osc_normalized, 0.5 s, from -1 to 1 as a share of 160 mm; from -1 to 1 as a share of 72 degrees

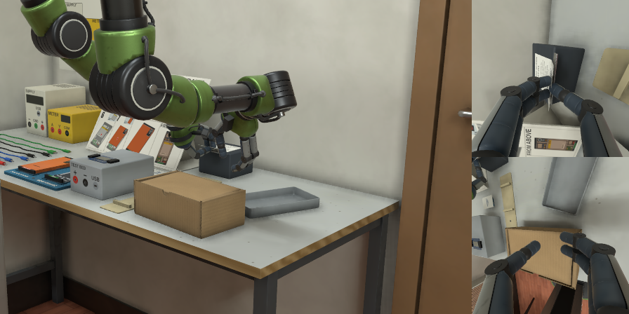R 505 -88 154, 25 41 -88, 7 -91 -41, 30, tips 0 -24 145, 12 23 147, -12 23 147. L 747 218 92, 87 4 -50, -49 -2 -87, 0, tips 0 7 144, 12 -6 146, -12 -6 146. Base. Camera -532 -1018 494, 73 64 -24, 67 -74 3

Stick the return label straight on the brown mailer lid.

[0.000, 0.000, 0.000, 0.000, 0.000, 0.000, 0.52, 0.000, 0.000, 0.000, 0.000, 0.000, 0.000, 0.000, 0.000, 0.000, 0.083, 0.006, 0.293, 0.000, 0.000, 0.000, 1.00, 0.000, 0.000, 0.000, 0.000, 0.000, 0.000, 0.000, 0.000, 0.000, 0.000, 0.000, 0.000]
